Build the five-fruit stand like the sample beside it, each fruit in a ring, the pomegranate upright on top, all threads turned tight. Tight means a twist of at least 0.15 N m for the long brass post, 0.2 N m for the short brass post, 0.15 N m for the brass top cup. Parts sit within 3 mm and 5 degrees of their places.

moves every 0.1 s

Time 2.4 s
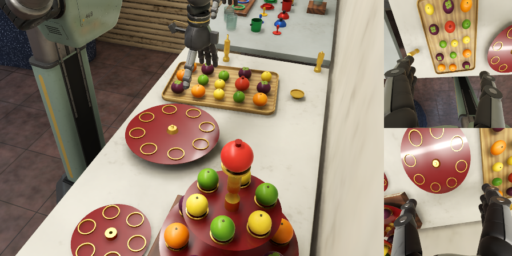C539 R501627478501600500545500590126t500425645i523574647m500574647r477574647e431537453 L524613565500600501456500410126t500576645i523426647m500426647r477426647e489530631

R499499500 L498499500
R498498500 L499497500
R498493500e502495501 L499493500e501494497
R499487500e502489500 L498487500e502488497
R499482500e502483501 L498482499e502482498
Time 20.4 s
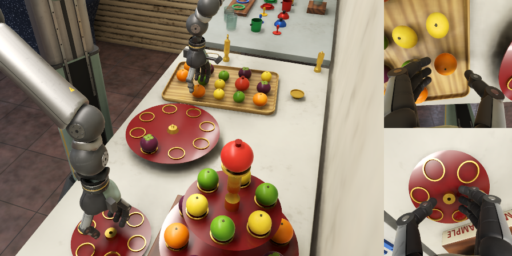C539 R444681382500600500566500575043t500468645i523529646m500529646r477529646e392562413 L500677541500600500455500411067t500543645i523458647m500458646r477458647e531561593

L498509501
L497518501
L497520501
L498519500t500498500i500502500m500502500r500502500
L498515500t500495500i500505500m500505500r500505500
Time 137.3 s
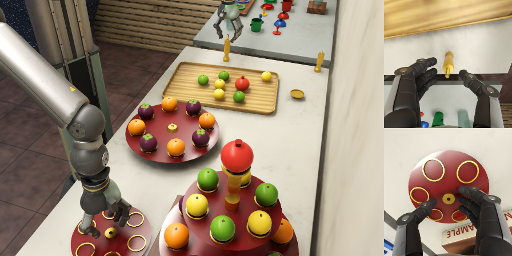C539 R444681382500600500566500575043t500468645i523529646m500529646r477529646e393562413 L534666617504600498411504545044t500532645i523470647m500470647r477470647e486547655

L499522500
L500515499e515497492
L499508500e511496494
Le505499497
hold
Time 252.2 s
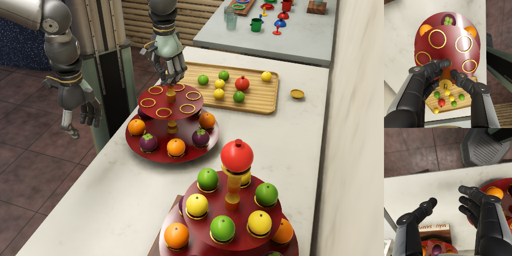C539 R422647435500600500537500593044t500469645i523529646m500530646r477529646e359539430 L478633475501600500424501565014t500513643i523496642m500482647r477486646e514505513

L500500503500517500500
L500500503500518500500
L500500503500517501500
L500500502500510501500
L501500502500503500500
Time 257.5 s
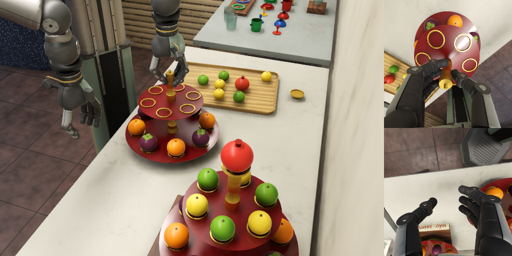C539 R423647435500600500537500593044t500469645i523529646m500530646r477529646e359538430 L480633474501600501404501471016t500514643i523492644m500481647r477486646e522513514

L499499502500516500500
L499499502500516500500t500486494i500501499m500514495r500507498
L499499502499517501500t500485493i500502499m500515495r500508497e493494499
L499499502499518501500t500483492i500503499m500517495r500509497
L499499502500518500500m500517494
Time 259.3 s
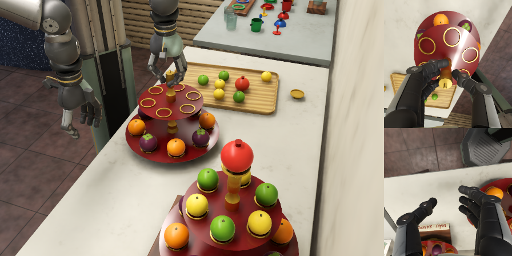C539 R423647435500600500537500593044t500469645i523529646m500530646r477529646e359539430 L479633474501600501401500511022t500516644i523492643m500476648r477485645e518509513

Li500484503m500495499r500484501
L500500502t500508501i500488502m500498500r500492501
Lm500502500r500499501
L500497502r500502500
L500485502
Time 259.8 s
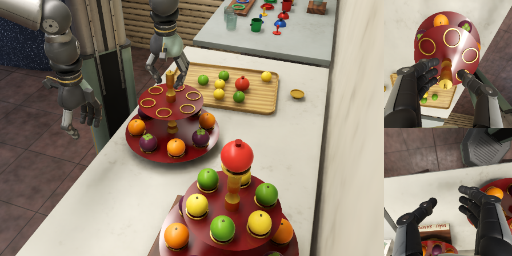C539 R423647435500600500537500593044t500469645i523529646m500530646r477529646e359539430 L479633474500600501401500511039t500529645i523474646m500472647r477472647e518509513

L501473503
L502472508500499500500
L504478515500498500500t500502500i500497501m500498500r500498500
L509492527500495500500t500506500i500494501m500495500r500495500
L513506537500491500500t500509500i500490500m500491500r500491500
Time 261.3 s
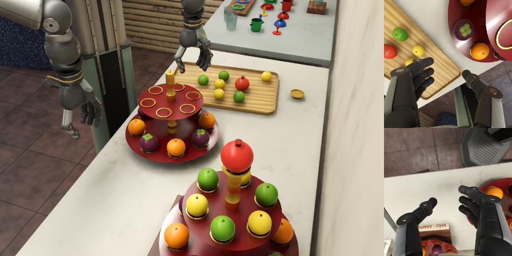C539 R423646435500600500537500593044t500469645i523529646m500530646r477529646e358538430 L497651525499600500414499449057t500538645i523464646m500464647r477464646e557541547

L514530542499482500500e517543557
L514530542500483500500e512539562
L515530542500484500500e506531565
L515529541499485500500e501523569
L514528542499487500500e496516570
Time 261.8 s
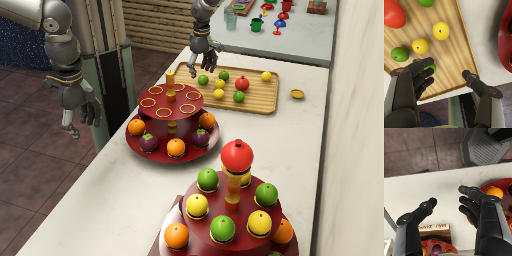C539 R423646435500600500537500593044t500469645i523529646m500530646r477529646e358539430 L504666546499600500432499427057t500538645i523464646m500464647r477464646e563560582

L513525539500489500500e494507561
L510518530500493500500
L507511519499496499500
L503506511
L502504507500500500500
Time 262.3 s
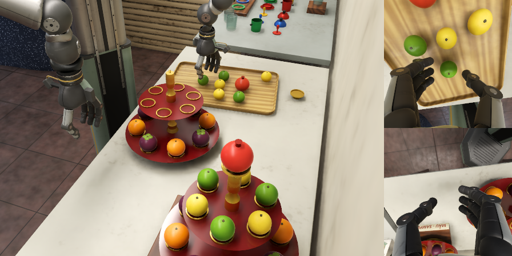C539 R423646436500600500537500593044t500469645i523529646m500530646r477529646e359538430 L509677562500600499444499417057t500538645i523464646m500464647r477464646e560562603

L501502504
hold
hold
hold
hold
hold
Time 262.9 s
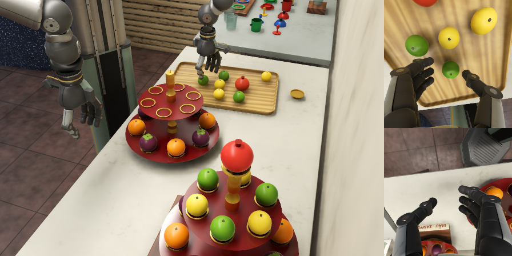C539 R423647435500600500537500593044t500469645i523529646m500530646r477529646e359538430 L510677563500600499443499418057t500538645i523464646m500464647r477464646e560561604

L498499499
hold
L498500500
hold
hold
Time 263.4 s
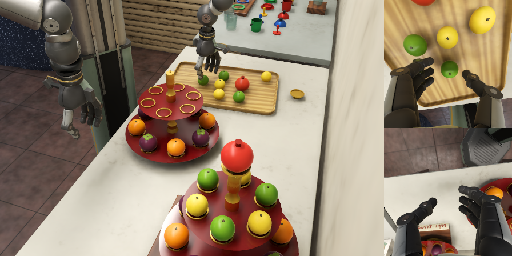C539 R423647435500600500537500593044t500469645i523529646m500530646r477529646e359538430 L509678563500600499443499418057t500538645i523464646m500464647r477464646e560562603

L494509502500499500500
L489519502501499500500t500498500i500502500m500502500r500502500
L492521502t500495500i500505500m500505500r500505500
L497516501t500491500i500508500m500509500r500509500
L499509501t500489500i500511500m500511500r500511500
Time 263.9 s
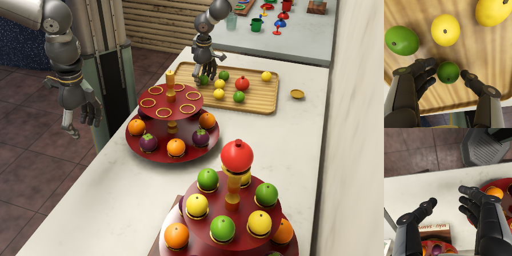C539 R423647435500600500537500593044t500469645i523529646m500530646r477529646e359538430 L507686563500600500444500417047t500533645i523469646m500469647r477469647e559567599

Lt500488500i500512500m500512500r500512500
Lt500488500i500512500m500512500r500512500
Lt500499500i500499500m500502499r500499500
Lt500497498i500497499m500504498r500497499
Lt500497498
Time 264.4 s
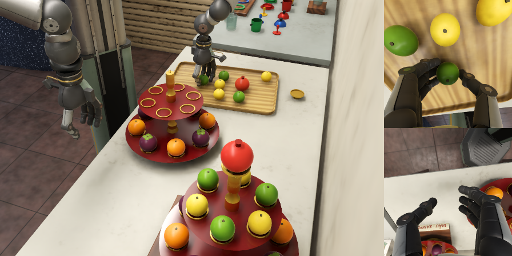C539 R423647435500600500537500593044t500469645i523529646m500530646r477529646e359538430 L506686563500600500444500417040t500529646i523476646m500472647r477477646e559568598

Lt500492498i500502499m500508498r500503499
L500500501t500493499i500503500
hold
Lm500508499
hold
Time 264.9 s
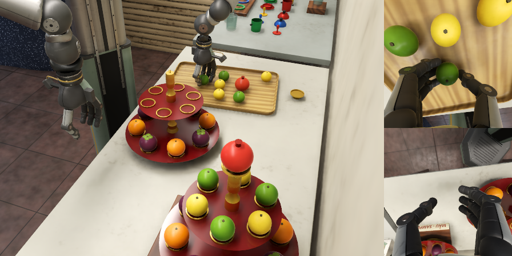C539 R423647435500600500537500593044t500469645i523529646m500530646r477529646e359538430 L507686563500600500444500417038t500527645i523478646m500472647r477479645e559568599

hold
L500485499
L501470495
L503462483500503500500
L504462471500506500500
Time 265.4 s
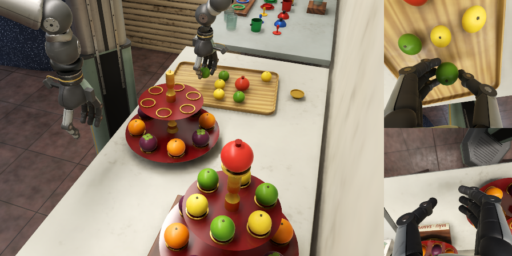C539 R423646436500600500537500593044t500469645i523529646m500530646r477529646e359538430 L508674558499600500442499419038t500527645i523478646m500471647r477480645e560563599

L506464462500507499500
L506469458501508499500
L506472455501509500500
L504473454500510500500
L503474453500510500500
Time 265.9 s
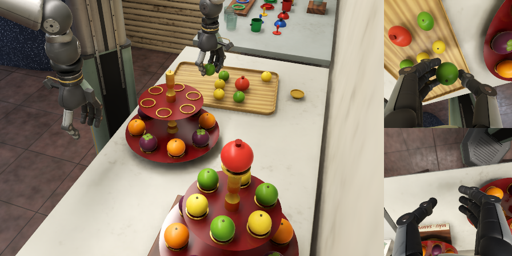C539 R423647435500600500537500593044t500469645i523529646m500530646r477529646e359538430 L511658534500600500429499430038t500527645i523478646m500471647r477480645e563557579

L502476453500510500500e497484456
L500478451500511500500e494478452
L498479451500511499500e492476453
L497480451500512500500e489479457
L495481451500512500500e487482460
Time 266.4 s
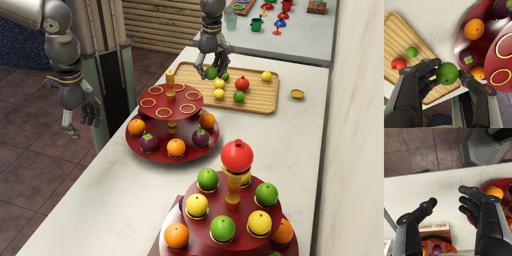C539 R423647435500600500537500593044t500469645i523529646m500530646r477529646e359539430 L511647506500600501416500446038t500527645i523478646m500471647r477480645e560546555

Re502501500 L492482452499511500500e483478458
L489482451499511500500e478479457
L486485453500511500500e476486459
L482486453499511500500
L477489455499510500500
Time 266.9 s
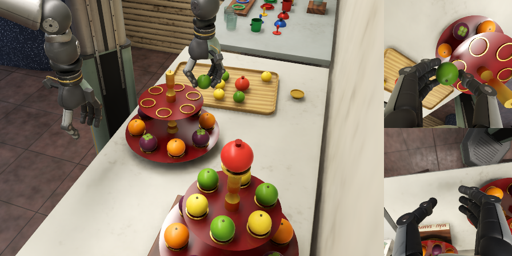C539 R423647435500600500537500593044t500469645i523529646m500530646r477529646e358539430 L504639479500600500406500465038t500527645i523478646m500471647r477480645e548537533

L471492458500509500500e465491459
L465494463500508500500e462488461
L460497467499508500500e460492464
L459501477499507500500e465502471
L461502485499506500500
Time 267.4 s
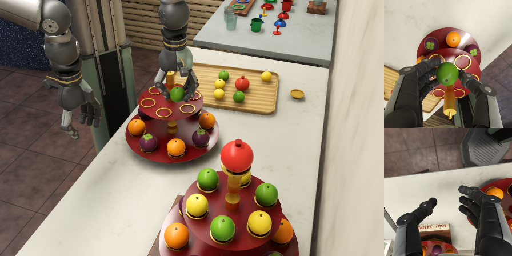C539 R422647435500600500537500593044t500469645i523529646m500530646r477529646e358539430 L485638462500600500402500478038t500527645i523478646m500471647r477480645e529534513

L473502493
L485502499
L492501500
L493500500
hold
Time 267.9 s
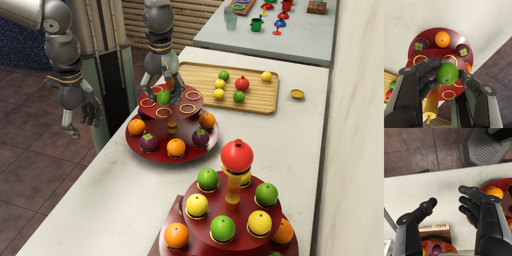C539 R423647435500600500537500593044t500469645i523529646m500530646r477529646e359539430 L476639459500600500402500481038t500527645i523478646m500471647r477480645e522535508

L498499502
hold
hold
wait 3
L501498502
hold
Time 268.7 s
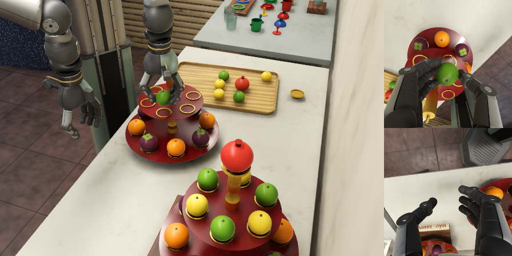C539 R423647435500600500537500593044t500469645i523529646m500530646r477529646e358539430 L476639459500600500402500481038t500527645i523478646m500471647r477480645e522535508

hold
hold
L499509501
L499519500
L499520500
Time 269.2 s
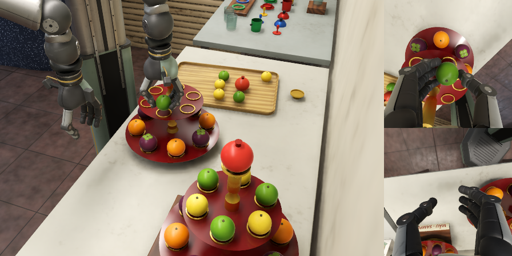C539 R423647435500600500537500593044t500469645i523529646m500530646r477529646e358539430 L475643459500600500402500481038t500527645i523478646m500471647r477480645e521538507

L500515501t500497499m500507498
L500507502t500499500m500502500
Lt500501500i500499500m500499500
Lr500499500
Lt500501500i500498500m500499500r500498500
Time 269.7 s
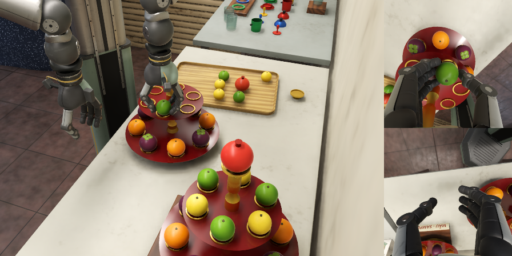C539 R423647435500600500537500593044t500469645i523529646m500530646r477529646e358539430 L475647459500600500402500481041t500528645i523477646m500470648r477479645e520541507

Lt500501500i500498500m500499500
Lt500503500i500496500m500497500r500496500
Lt500508499i500492500m500494499r500491500
Lt500509500i500490501m500493499r500488501
Lt500506500m500496499
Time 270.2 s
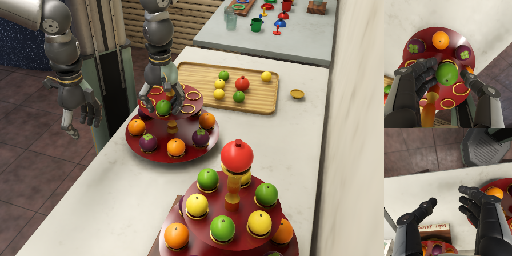C539 R423647435500600500537500593044t500469645i523529646m500530646r477529646e358539430 L475647459500600500402500481054t500535645i523468646m500464647r477469646e520540507

Lm500500499
Lm500501500r500497500
Lm500501500
Li500499500
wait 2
L500486502
L502473502
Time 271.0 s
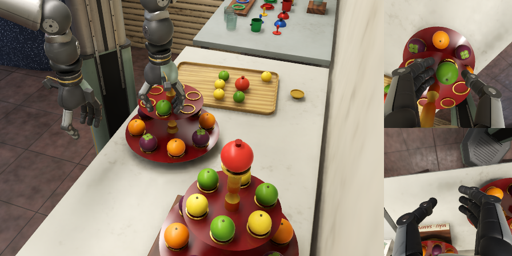C539 R423647435500600500537500593044t500469645i523529646m500530646r477529646e358539430 L475645459500600500402500481055t500537645i523465647m500464647r477465646e521539507

L512469502500498500500
L524473504500496500500t500502500i500498500m500499500r500498500
L534480514500492500500
L540486526500488500500
L540494536500485500500
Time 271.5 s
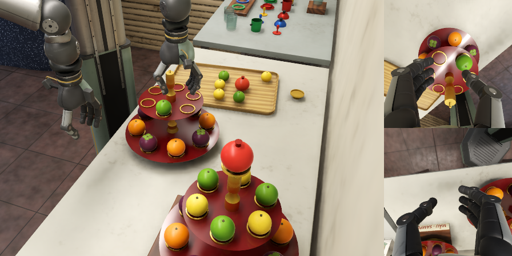C539 R422647435500600500537499593044t500469645i523529646m500530646r477529646e359539430 L489633464500600500405500469057t500538645i523464647m500464647r477464646e533531517

L537501542500484500500
L533507545501483500500
L530510545501481500500
L526512545500481500500e526507537
L524513544500481500500
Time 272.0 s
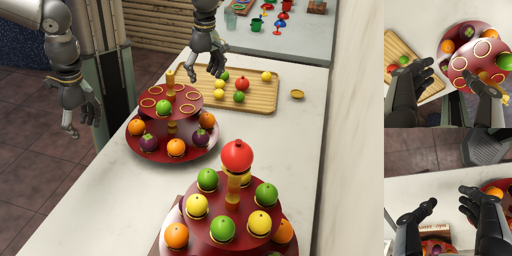C539 R423647435500600500537500593044t500469645i523529646m500530646r477529646e358539430 L505636485500600500418500442057t500538645i523464647m500464647r477463646e551534538

L522513542500481500500
L520514543500481500500
L518515543500481500500
L517516542501481500500
L516518542501481500500
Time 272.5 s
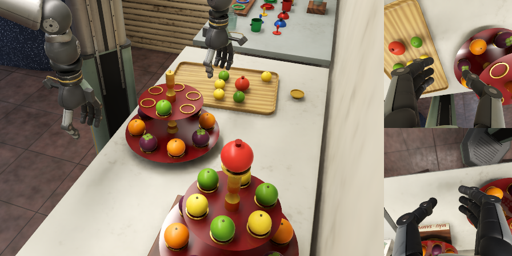C539 R423647435500600500537500593044t500469645i523529646m500530646r477529646e358539430 L517644511500600500447500415057t500538645i523464647m500464647r477463646e561540560

L515518542500482500500e510510541
L513519543500482500500
L512520544500481500500
L512522546500481500500
L511522546500482500500
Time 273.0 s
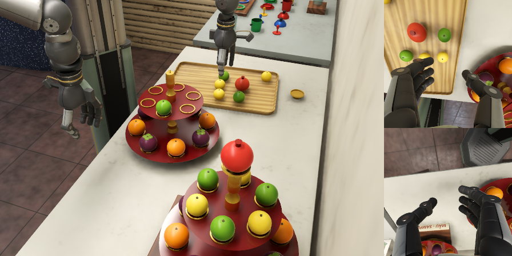C539 R423647435500600500537500593044t500469645i523529646m500530646r477529646e358539430 L524654531500600500477500403057t500538645i523464647m500464647r477463646e564547585

L509524548500482500500
L508525548500482500500e490513553
L506526547500484500500
L504526546500486500500
L502522539500489500500
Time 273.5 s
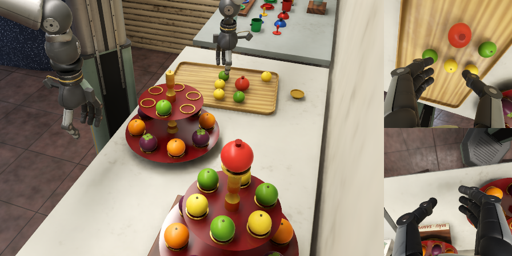C539 R423646436500600500537500593044t500469645i523529646m500530646r477529646e358539430 L528669560500600500512501401057t500538645i523464647m500464647r477463646e559552612

L501517530499492500500
L501511519
L499506511
L499504507
L499504507
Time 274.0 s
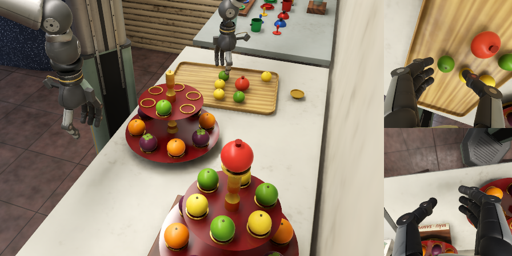C539 R423647435500600500537500593044t500469645i523529646m500530646r477529646e359539430 L529676570500600500519500402057t500538645i523464647m500464647r477463646e555552621

L499502505
hold
hold
hold
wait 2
L498500499
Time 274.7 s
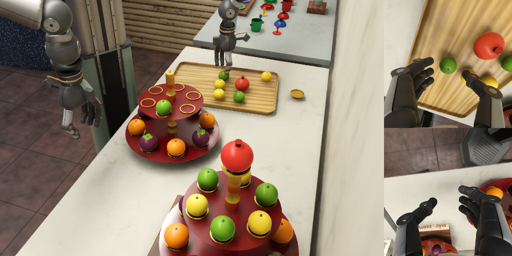C539 R423647435500600500537500593044t500469645i523529646m500530646r477529646e359539430 L529676571500600500519500402057t500538645i523464647m500464647r477463646e555552621

hold
hold
hold
L499511501500500499500e502507494
L498522501t500498500i500502500m500502500r500502500e504513488
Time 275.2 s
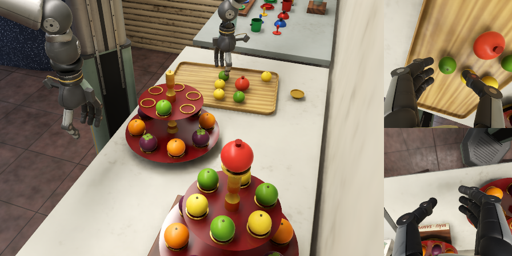C539 R423646435500600500537500593044t500469645i523529646m500530646r477529646e359539430 L529678571500600500519500402057t500538645i523464647m500464647r477463646e555553620

L498523501t500495500i500505500m500505500r500505500e503515486
L499517500500499500500t500491500i500509500m500509500r500508500
L499509501t500489500i500511500m500511500r500511500
Lt500488500i500512500m500512500r500512500
Lt500488500i500512500m500512500r500512500
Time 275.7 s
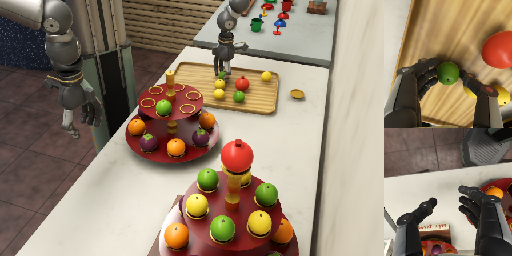C539 R423647435500600500537500593044t500469645i523529646m500530646r477529646e359539430 L528686571500600500519500402041t500531645i523473647m500472647r477472646e556558616

Lt500498499i500500499m500502499r500499500
L499500501t500496498i500498499m500504498r500497500
Li500497499
Lt500493498i500502499m500508498r500502499
L499500501i500503500m500508499
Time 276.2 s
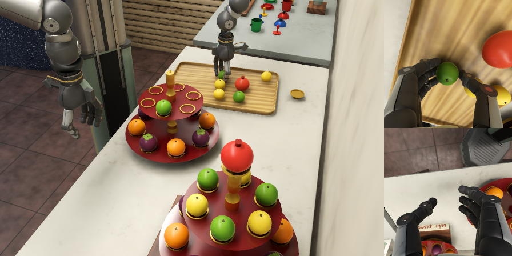C539 R423647435500600500537500593044t500469645i523529646m500530646r477529646e359539430 L528686571500600500519500402039t500528645i523476646m500471647r477475646e556558616

Lt500494499r500503500
hold
hold
hold
L498485499
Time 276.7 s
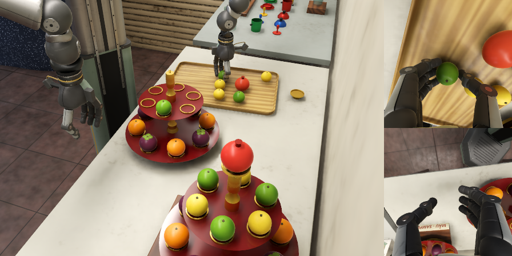C539 R423647435500600500537500593044t500469645i523529646m500530646r477529646e359539430 L528686571500600500519500402039t500528645i523479646m500471647r477478646e556558616

L495470495500499500500
L487463485500495500500
L479464475500490500500
L474467466500486499500
L471471462501484500500
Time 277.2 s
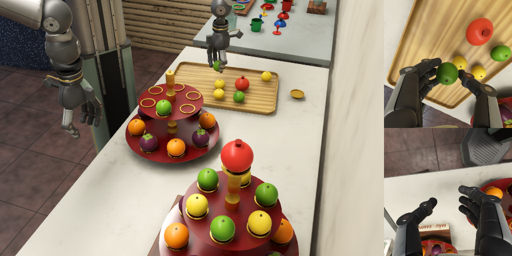C539 R423646436500600500537500593044t500469645i523529646m500530646r477529646e359539430 L520669561500600500532499405039t500527645i523478646m500471647r477478646e558556612

L470474460501482500500e515510434
L470477461501481500500e511507427
L469479462500481500500
L469481463500480500500e499499425
L469482462500480500500e493485418
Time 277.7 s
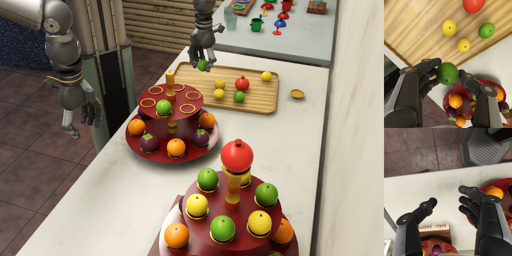C539 R423647435500600500537500593044t500469645i523529646m500530646r477529646e359539430 L504657539500600500562500422039t500527645i523478646m500471647r477478646e562559575

L470482462500480500500e487478422
L469483462500480500500e481475428
L469484462500480501500e475476437
L469484461500481501500e472473444
L468484460500481501500e468478450
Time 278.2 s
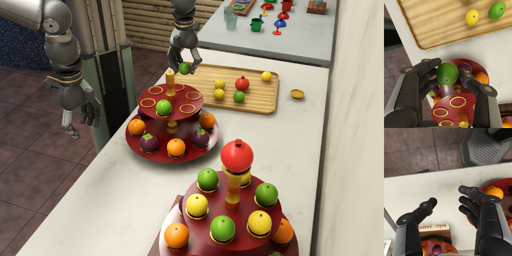C539 R423647435500600500537500593044t500469645i523529646m500530646r477529646e358539430 L488648517500600500586500449039t500527645i523478646m500471647r477478646e551546537

L468485460500482500500
L468485460500483500500e467479461
L469486460500485501500e466479466
L470487462499487500500
L475490470499492500500
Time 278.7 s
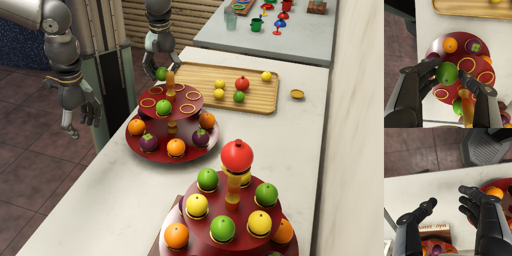C539 R422647435500600500537500593044t500469645i523529646m500530646r477529646e358539430 L473641497500600501597500475039t500527645i523478646m500471647r477478646e533537516

L484494480500497501500
L493497491
L499499499499500500500
hold
L500499502
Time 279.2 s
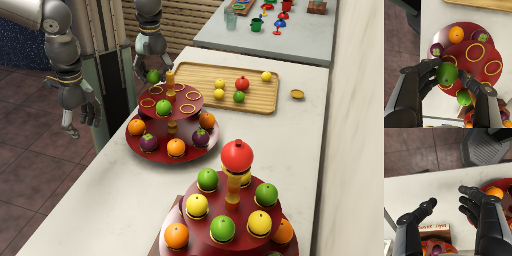C539 R423647435500600500537500593044t500469645i523529646m500530646r477529646e359539430 L467639489500600500598500480039t500527645i523478646m500471647r477478646e528537512

hold
hold
L501499501
L502498501
hold
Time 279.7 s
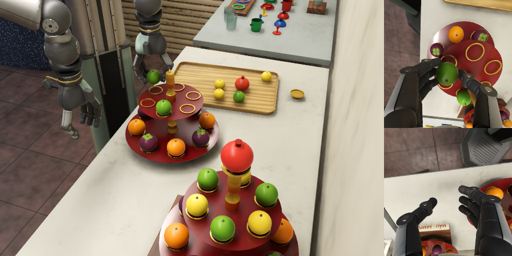C539 R422647435500600500537500593044t500469645i523529646m500530646r477529646e358539430 L467639489500600500598500480039t500527645i523478646m500471647r477478646e528537512

L500499502
hold
hold
L501509502
L502518502
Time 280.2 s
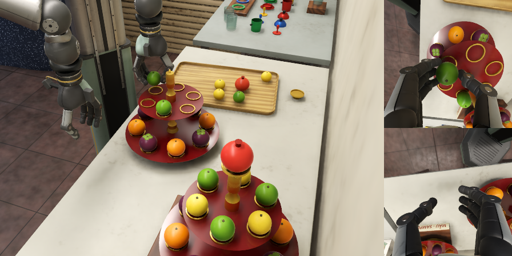C539 R422647435500600500537500593044t500469645i523529646m500530646r477529646e358539430 L467642489500600500598500480039t500527645i523478646m500471647r477478646e528538512

L501518502
L500514502t500496500m500507499
L500507501t500499500m500502500
Lt500501500i500499500m500499500
Lr500499500
Lt500501500i500498500m500499500r500498500
